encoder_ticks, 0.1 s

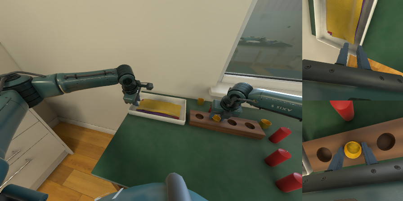R joints 92 46 -104 92 -104 66 -125, 562 -249 56, 30 -2 -95, -9 -100 0, 44. L joints 89 43 -91 101 71 -75 -34, 546 174 109, 38 -4 -93, -92 7 -38, 21. Torso joints 312. Base. Camera 114 16 481, 77 15 -62, 19 -98 0
3094,2572,864,3094,866,2804,631,44,3056,2535,1013,3194,2851,1195,1660,21,312,0,0,2048

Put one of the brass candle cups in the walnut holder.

3094,2572,864,3094,866,2804,631,55,3056,2535,1013,3194,2851,1195,1660,21,312,0,0,2048
